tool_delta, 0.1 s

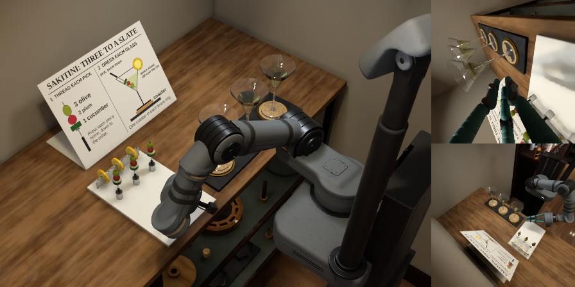R -50 1249 1092, 15 39 91, 26 87 -42, 17. Camera 1369, 1 73 69, 100 -1 0

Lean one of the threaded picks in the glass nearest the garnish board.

R476509477507493544500
